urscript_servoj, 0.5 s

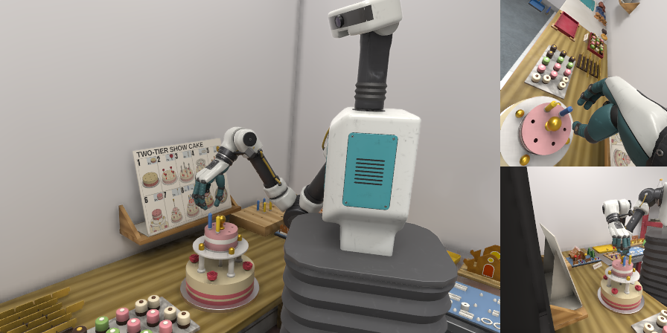R joints 20 20 131 52 -111 -14, 423 -206 290, 0 2 -100, 66 75 1, 30, tips 15 25 124, 23 69 126, 6 70 126, -10 40 66, -21 39 60. Torso joints 445. Base. Camera 69 837 691, 21 -95 -25, -97 -23 4
servoj([0.3476, 0.3488, 2.2915, 0.9083, -1.9425, -0.2396])
rq_move(176)
set_thumb([0.015, 0.025, 0.124])
set_index([0.023, 0.069, 0.126])
set_middle([0.006, 0.070, 0.126])
set_ring([-0.010, 0.040, 0.066])
set_little([-0.021, 0.039, 0.060])
set_torso([0.445])
set_base([0.000, 0.000, 0.0000])

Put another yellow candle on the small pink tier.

servoj([0.3639, 0.5903, 2.1931, 0.8719, -1.8728, 0.0076])
rq_move(175)
set_thumb([0.015, 0.024, 0.124])
set_index([0.023, 0.069, 0.125])
set_base([0.000, 0.000, 0.0001])
